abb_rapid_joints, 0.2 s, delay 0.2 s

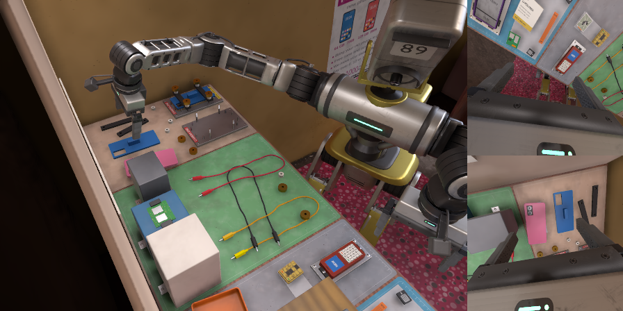R joints 123 68 -105 72 81 -106 18, 448 -545 197, 7 -25 -97, -34 -92 22, 110. L joints 126 48 -97 106 -62 102 -120, 381 199 218, 0 0 -100, 0 -100 0, 110. Torso joints 281. Base. Camera 840 138 794, -55 -43 -71, -62 79 -1
T_ROB_R: MoveAbsJ [123.1,67.6,-104.9,71.8,81.4,-105.5,18.3], vmax, fine, tool0;
T_ROB_R: g_MoveTo 110.0;
T_ROB_L: MoveAbsJ [125.8,48.4,-97.3,106.4,-61.5,101.9,-120.5], vmax, fine, tool0;
T_ROB_L: g_MoveTo 110.0;
Set_torso [281.3];
Set_base [0.0,0.0,0.0];

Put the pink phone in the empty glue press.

T_ROB_R: MoveAbsJ [125.6,73.1,-108.9,70.0,89.6,-106.4,22.3], vmax, fine, tool0;
T_ROB_L: MoveAbsJ [125.8,48.4,-97.4,106.4,-61.5,102.0,-120.5], vmax, fine, tool0;
